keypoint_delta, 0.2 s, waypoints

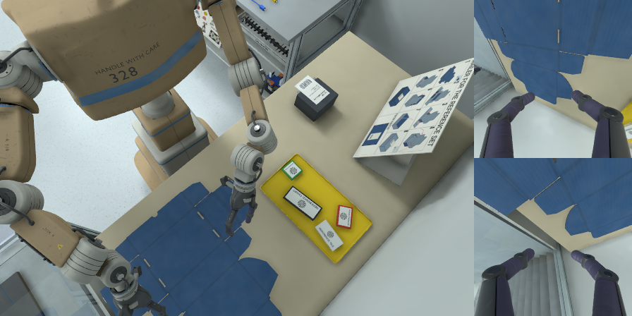R -253 924 -117, 19 79 -58, 98 -14 13, 60, tips 0 -39 146, 0 38 147. L -1 911 142, -8 80 -60, 64 50 58, 60, tips 0 39 146, 0 -38 147. Base. Camera 1860, -1 93 37, 100 1 0

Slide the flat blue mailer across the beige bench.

R500518500496501499504499500t500499500i500500500 L500518501497497497503502502t500499500i500500500 B500500500
